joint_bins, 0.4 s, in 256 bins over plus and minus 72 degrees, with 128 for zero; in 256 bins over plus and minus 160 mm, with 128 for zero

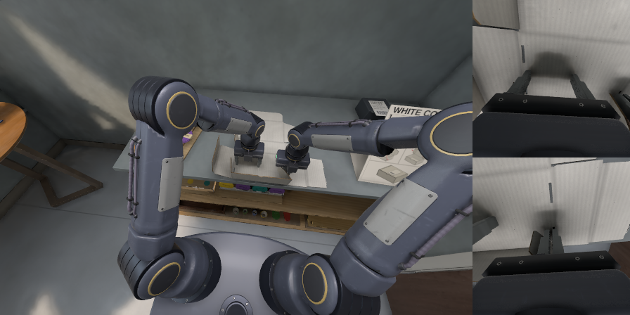R joints 1 32 15 110 -38 50 42, 425 -149 25, 1 0 -100, -2 -100 0, 4. L joints -30 48 -6 93 -18 50 39, 461 9 15, 0 0 -100, -1 -100 0, 82. Torso joints 412. Base. Head 7 54. Camera 43 8 636, 58 7 -81, 12 -99 0

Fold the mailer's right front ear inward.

122 129 128 130 128 127 136 17 128 128 128 128 128 128 128 189 128 128 128 128 128 128
